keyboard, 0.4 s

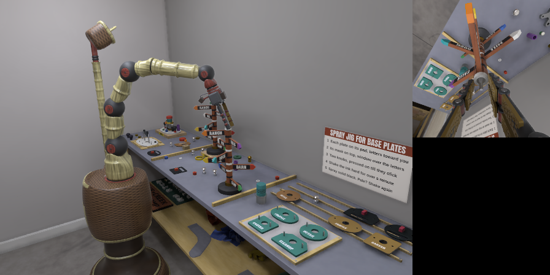R 93 395 1550, 36 93 -9, 25 -1 97, 31. Base. Camera 761, -1 28 96, 100 5 0

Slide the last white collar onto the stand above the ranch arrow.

> f1 z15
